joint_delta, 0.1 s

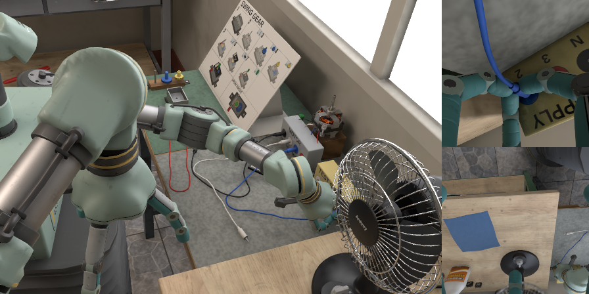R joints 167 54 -116 109 -97 149 106, 257 -302 396, -1 0 -100, 34 94 0, 142, tips 0 -82 147, 71 41 147, -71 41 147. L joints 75 2 -71 59 63 -102 6, 728 38 35, 60 19 -78, -23 97 6, 5, tips 0 13 133, 8 -6 132, -2 -8 132. Torso joints 303. Camera 314 -677 881, 12 75 -65, 99 -11 7

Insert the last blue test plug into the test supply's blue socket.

R497498500498500498501500 L507490495461473533484519t500474477i472518467m522519467
